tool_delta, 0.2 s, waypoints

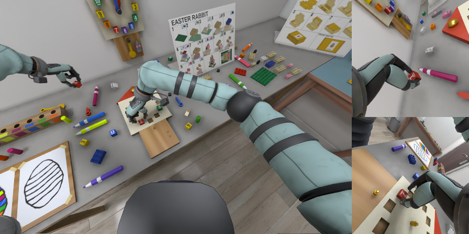R -149 429 234, 1 100 1, -86 1 -51, 18, tips 13 18 105, 13 60 105, 6 36 61. L -444 381 392, 0 100 1, -34 1 -94, 9, tips 13 -23 104, 13 -52 105, 6 -38 53. Base. Head 0 45. Camera 1235, 0 87 50, 100 0 0

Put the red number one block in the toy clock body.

R502480465500500500501t500500500m500500500 L534490494503500508491t501491498i501509497m500500501 B500500500 E499500
